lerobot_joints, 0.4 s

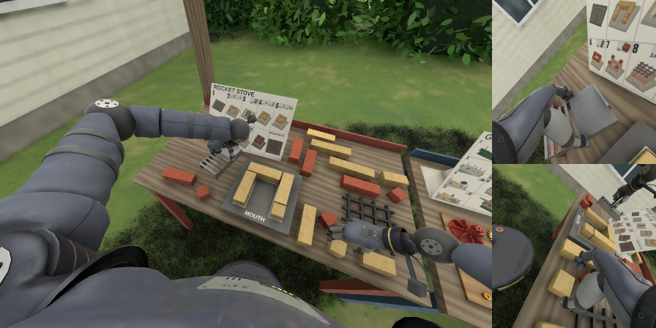R joints 76 88 -119 125 96 -26 -52, 303 -276 873, 0 0 -100, 32 95 0, 66, tips 15 6 124, 24 87 125, 6 87 125, -10 40 66, -22 39 60. L joints 83 31 -105 96 55 -98 134, 551 204 931, 0 -1 -100, -42 -91 1, 83, tips 15 2 124, 24 -96 125, 7 -96 125, -10 -41 57, -22 -41 52. Torso joints 763. Base. Camera 124 16 1466, 59 12 -80, 21 -98 0
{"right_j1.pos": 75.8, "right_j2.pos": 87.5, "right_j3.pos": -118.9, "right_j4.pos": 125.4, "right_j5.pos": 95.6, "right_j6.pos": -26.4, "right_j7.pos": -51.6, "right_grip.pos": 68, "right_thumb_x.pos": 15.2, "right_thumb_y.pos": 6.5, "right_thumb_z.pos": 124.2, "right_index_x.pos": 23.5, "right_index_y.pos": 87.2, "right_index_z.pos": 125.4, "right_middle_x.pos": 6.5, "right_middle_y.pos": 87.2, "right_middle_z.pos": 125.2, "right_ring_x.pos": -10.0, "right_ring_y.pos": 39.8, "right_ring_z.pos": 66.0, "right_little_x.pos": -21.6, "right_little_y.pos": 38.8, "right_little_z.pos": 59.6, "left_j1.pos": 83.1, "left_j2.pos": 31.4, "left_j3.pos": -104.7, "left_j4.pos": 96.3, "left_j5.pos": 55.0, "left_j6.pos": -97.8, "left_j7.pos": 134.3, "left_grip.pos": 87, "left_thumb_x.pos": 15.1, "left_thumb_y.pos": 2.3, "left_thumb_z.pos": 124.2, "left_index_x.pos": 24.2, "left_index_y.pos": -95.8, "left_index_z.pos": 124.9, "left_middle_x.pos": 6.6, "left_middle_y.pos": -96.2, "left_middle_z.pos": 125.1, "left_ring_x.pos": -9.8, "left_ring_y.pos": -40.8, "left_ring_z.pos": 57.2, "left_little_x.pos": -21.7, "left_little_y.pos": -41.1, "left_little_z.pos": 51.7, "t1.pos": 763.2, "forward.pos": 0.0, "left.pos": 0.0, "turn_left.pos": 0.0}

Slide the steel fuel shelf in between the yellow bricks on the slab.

{"right_j1.pos": 75.9, "right_j2.pos": 87.7, "right_j3.pos": -118.9, "right_j4.pos": 125.6, "right_j5.pos": 95.5, "right_j6.pos": -26.5, "right_j7.pos": -51.6, "right_grip.pos": 68, "right_thumb_x.pos": 15.5, "right_thumb_y.pos": 6.4, "right_thumb_z.pos": 124.2, "right_index_x.pos": 23.5, "right_index_y.pos": 87.6, "right_index_z.pos": 125.4, "right_middle_x.pos": 6.4, "right_middle_y.pos": 87.8, "right_middle_z.pos": 125.2, "right_ring_x.pos": -10.0, "right_ring_y.pos": 39.7, "right_ring_z.pos": 66.0, "right_little_x.pos": -21.3, "right_little_y.pos": 38.8, "right_little_z.pos": 59.6, "left_j1.pos": 87.9, "left_j2.pos": 37.6, "left_j3.pos": -109.4, "left_j4.pos": 115.0, "left_j5.pos": 45.7, "left_j6.pos": -88.2, "left_j7.pos": 118.7, "left_grip.pos": 71, "left_thumb_x.pos": 18.0, "left_thumb_y.pos": -49.6, "left_thumb_z.pos": 116.1, "left_index_x.pos": 22.2, "left_index_y.pos": -66.8, "left_index_z.pos": 123.9, "left_middle_x.pos": 5.4, "left_middle_y.pos": -70.9, "left_middle_z.pos": 121.9, "left_ring_x.pos": -9.8, "left_ring_y.pos": -42.2, "left_ring_z.pos": 55.8, "left_little_x.pos": -21.6, "left_little_y.pos": -41.7, "left_little_z.pos": 51.0, "t1.pos": 762.5, "forward.pos": 0.2, "left.pos": 0.0, "turn_left.pos": 0.0}
